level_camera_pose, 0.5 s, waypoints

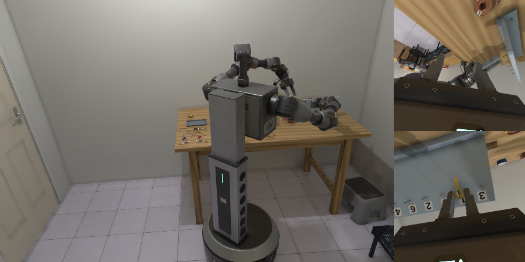R 836 851 1954, -1 42 91, -100 0 -1, 21. L 652 746 1923, 34 85 -41, 76 0 65, 62. Base. Camera 989, -4 46 89, 100 8 0
R709713739499542591400500499021 L663686731534585459576500565062 B500500500

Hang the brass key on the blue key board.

R708715741499542591400500499000 L663687731534585459576500564062
